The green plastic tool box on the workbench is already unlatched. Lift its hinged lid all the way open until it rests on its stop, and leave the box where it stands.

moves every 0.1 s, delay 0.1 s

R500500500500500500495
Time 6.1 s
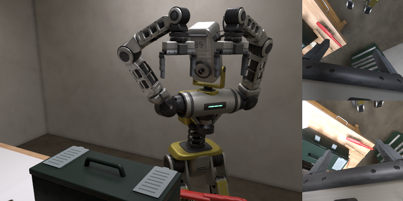C514 R525540488500600500595500532110e477519529 L576540494500600500595500532110e623512542

R496506497498502500500e492505497
R489515492496506500492e482513494
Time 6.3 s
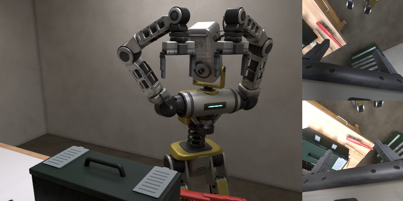C514 R525541488500600499595501531105e476520529 L577540494500600500595500532110e623512542

R480525487493510500500e475519497
R475533483490512501492
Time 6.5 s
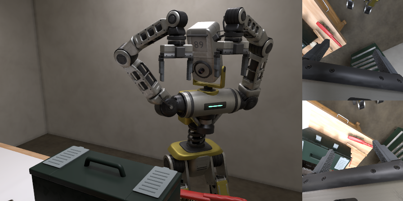C514 R522544486500600496596501526097e473522528 L576540494500600500595500532110e623512542

R472537482489513501500
R471538481489514501491
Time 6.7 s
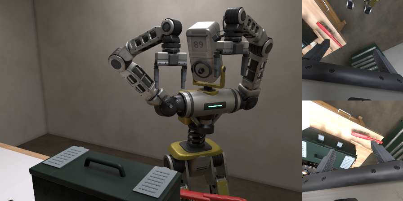C514 R515554481498599486599504515089e464530529 L576540494500600500595500532110e623512542

R471538480489515501500
R472537481489515501492e479527510
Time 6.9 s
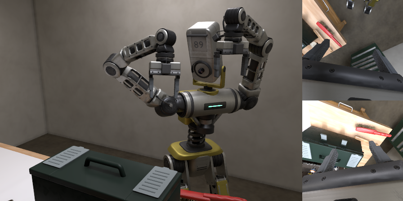C514 R509562477495598479600505503080e458537529 L576540494500600500595500532110e623512542

R472536482489514501500e483525514
R471536482489514501492e482529510
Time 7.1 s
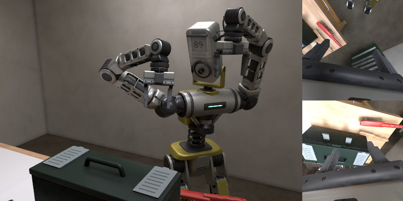C514 R503570473492596471600506492072e454542532 L576540494500600500595500532110e623512542

R470537481489514501500e482533506
R470537481489514501500e485532508
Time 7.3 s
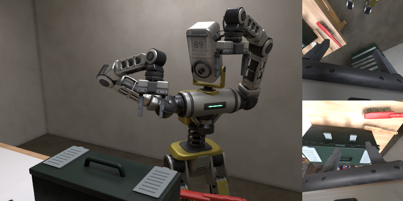C514 R496578469489593465598505481064e450549533 L576540494500600500595500532110e623512542

R470537482489515501500e490524514
R470536482489515501500e496514519
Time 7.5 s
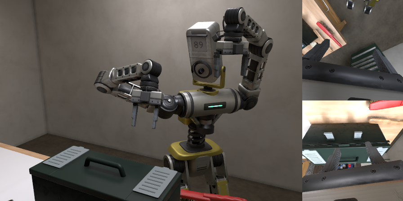C514 R492584466486591460596504474064e449553534 L576540494500600500595500532110e623512542

R473532485490513501500
R478526488492510501500
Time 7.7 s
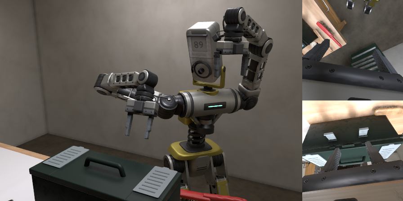C514 R486592462481587455593502464064e448556537 L576540494500600500595500532110e623512542

R485515493495507501500
R493506497
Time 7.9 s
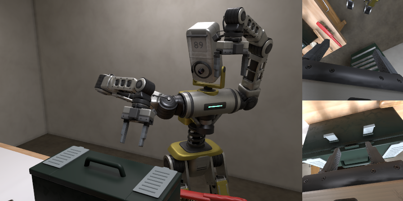C514 R482597460478585452591500458064e448557541 L576540494500600500595500532110e623512542

R498501500
hold
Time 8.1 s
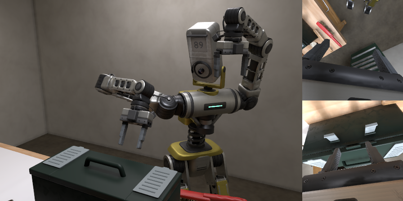C514 R481597459476584451590500456064e448557541 L576540494500600500595500532110e623512542

hold
R497502496499500501500
R493507489498500501500
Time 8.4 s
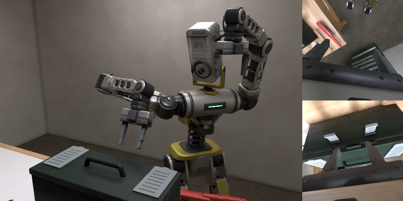C514 R481597459476584451590500456064e448557541 L576540494500600500595500532110e623512542

R490512484497500502500
R489515482496500502500
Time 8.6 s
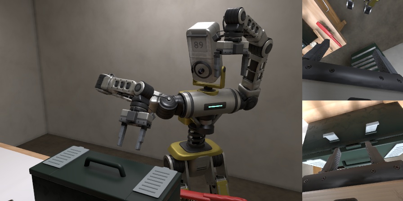C514 R479598457476583450590500456064e448557541 L576540494500600500595500532110e623512542

R491514485496500502500
R494511489496500502500
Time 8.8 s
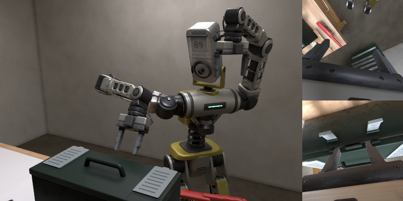C514 R477602453474581448590500456064e448557540 L576540494500600500595500532110e623512542

R496508493
R498505496499501501500
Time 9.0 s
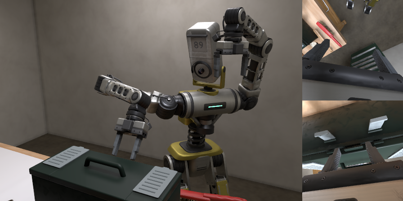C514 R476604451473579446590500456064e447558539 L576540494500600500595500532110e623512542

R499502498499501500500
hold
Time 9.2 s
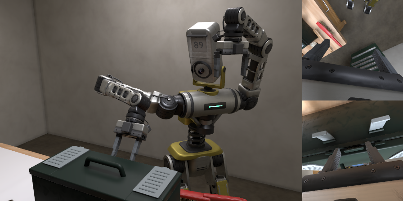C514 R475605450473579445590500456064e447558538 L576540494500600500595500532110e623512542

hold
R499500499500500501481
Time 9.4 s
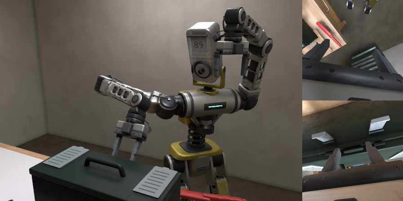C514 R475606450473579445590500456064e447558538 L576540494500600500595500532110e623512542

hold
hold
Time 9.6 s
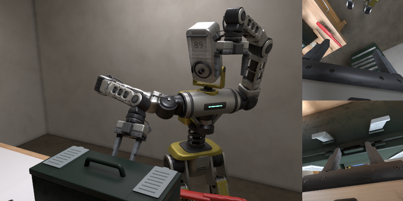C514 R476606450473579445590500456049e447558538 L576540494500600500595500532110e623512542

hold
hold
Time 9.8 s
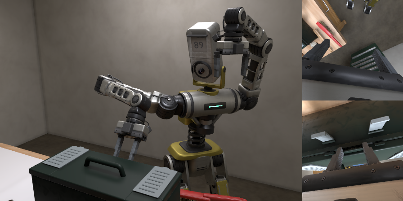C514 R475606450472579445590500456050e447558538 L576540494500600500595500532110e623512542

hold
R498494499
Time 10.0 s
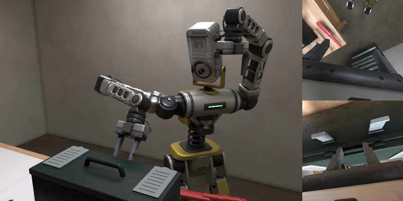C514 R475606450472579445590500456050e447558538 L576540494500600500595500532110e623512542

R498488498
R497478497498500501500
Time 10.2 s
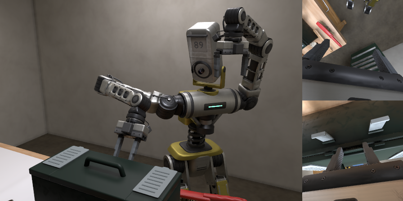C514 R475605450473579445590500456050e447558538 L576540494500600500595500532110e623512542

R496469494
R494462490498500501500
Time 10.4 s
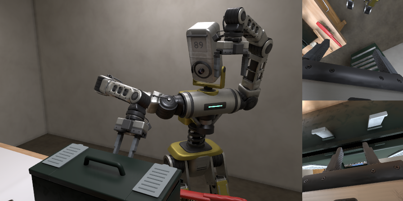C514 R475601449473579445590500456050e447558538 L576540494500600500595500532110e623512542

R492459486498500501500
R489457481497500502505
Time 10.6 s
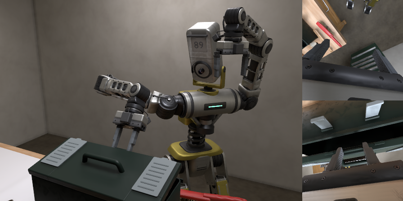C514 R474591447472578444590500456050e447557535 L576540494500600500595500532110e623512542

R487457477
R485460472498500501500e500502472
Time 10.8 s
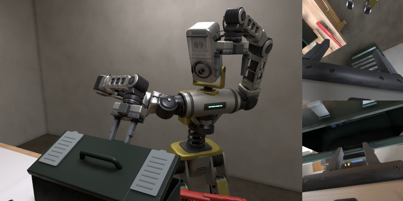C514 R472582443472577443590500456050e447557531 L577540494500600500595500532110e623512542

R483464469498501501500
R482468466497500501500
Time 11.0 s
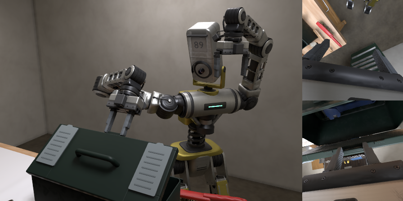C514 R470576439472576442590500456050e448557527 L577540494500600500595500532110e623512542

R481471463
R479476461498500501500
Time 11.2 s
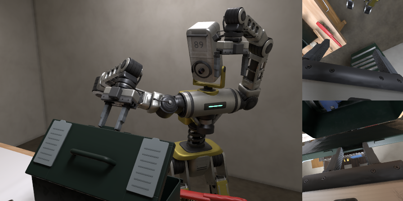C514 R467569432471575441590500456050e449556521 L577540494500600500595500532110e623512542

R478480460498501502500
R478485459498500502500
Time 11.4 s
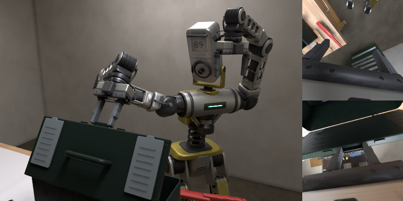C514 R462562422471575440590500456050e453549515 L577540494500600500595500532110e623512542

R478489459497500501500
R480494462
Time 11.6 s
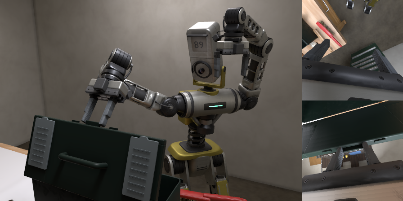C514 R459560416470574440590500456050e455547513 L577540494500600500595500532110e623512542

R481498465497500501500
R484501470
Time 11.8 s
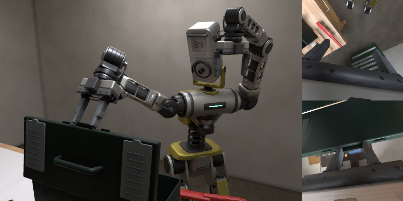C514 R455558408470573439590500456050e459543508 L577540494500600500595500532110e623512542

R486503475
R489504482
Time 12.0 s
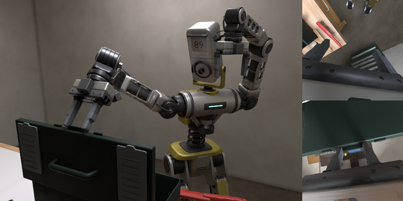C514 R451558400469572438590500456050e463542501 L577540494500600500595500532110e623512542

R492504487
R494503492
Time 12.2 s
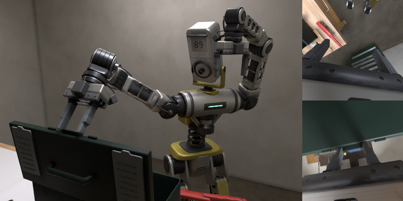C514 R450559397469572438590500456050e464542500 L577540494500600500595500532110e623512542

R496502495
hold
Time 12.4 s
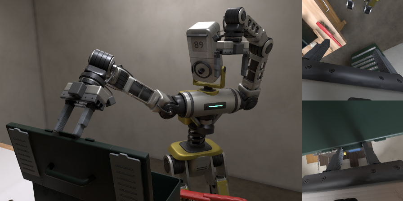C514 R449559395469572438590500456050e466542498 L577540494500600500595500532110e623512542

hold
hold
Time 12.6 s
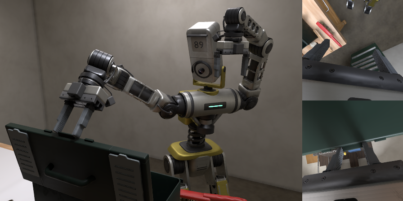C514 R449559395469572438590500456050e466542498 L577540494500600500595500532110e623512542

R498500499500501500518
R499498500
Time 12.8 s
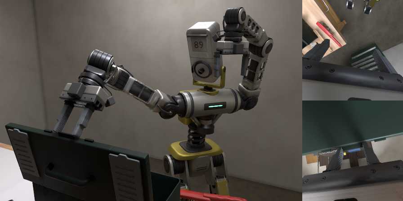C514 R449559395469572438590500456050e466542498 L577540494500600500595500532110e623512542

R502493505500500500500
R507487513
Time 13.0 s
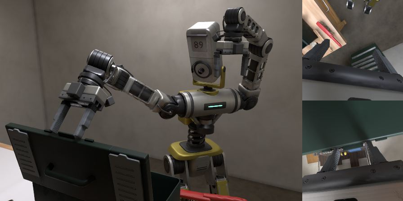C514 R448559395469572438589500455068e466542497 L576540494500600500595500532110e623512542

R512482523
R515480530
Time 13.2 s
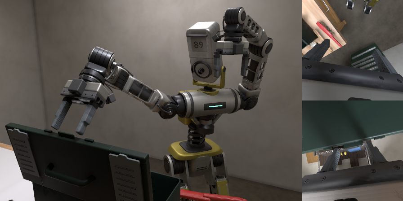C514 R450555398469572438590500456068e464540502 L576540494500600500595500532110e623512542

R518478535
R519477537
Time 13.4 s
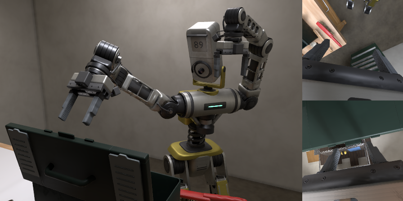C514 R453551405469572437590500456068e462539507 L576540494500600500595500532110e623512542

R517479533
R513484526
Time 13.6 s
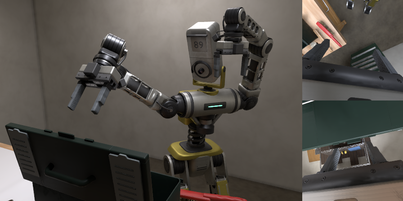C514 R456547411469572437590500456068e462538510 L576540494500600500595500532110e623512542

R507492515
R503497505
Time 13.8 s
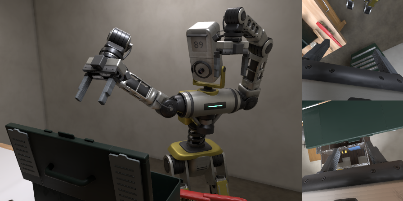C514 R460543418469572437590500456068e461537514 L576540494500600500595500532110e623512542

hold
hold
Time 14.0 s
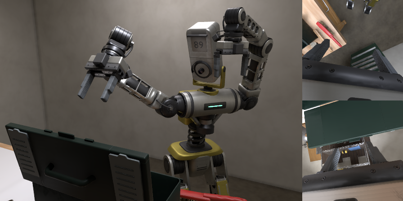C514 R460543419469572438590500456068e461537514 L576540494500600500595500532110e623512542

hold
hold
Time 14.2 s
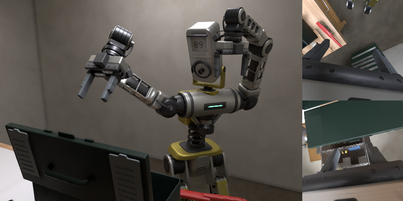C514 R460543419469572438590500456068e461537514 L576540494500600500595500532110e623512542

hold
hold
